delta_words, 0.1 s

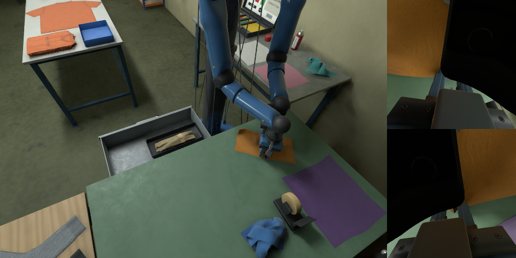R 360 835 517, 0 100 0, 97 0 -26, 25. L 392 835 633, 0 100 0, -97 0 26, 26. Base. Camera 1007, 1 78 63, 100 -2 0

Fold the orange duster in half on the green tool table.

R down 3 tipaway 0 close 1 L down 3 tipaway 0 close 1 B500500500
